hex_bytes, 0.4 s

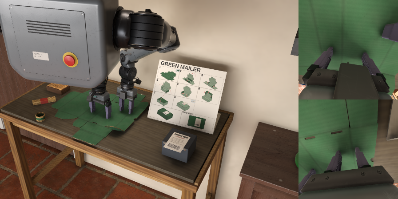R -101 888 1359, -5 99 -9, 89 0 -45, 44. L -232 898 1340, 0 100 0, 84 0 -54, 93. Base. Camera 927, 1 52 85, 100 -2 0

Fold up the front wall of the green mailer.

725A7B7298E08BB7ED894800800800800800800000800800800
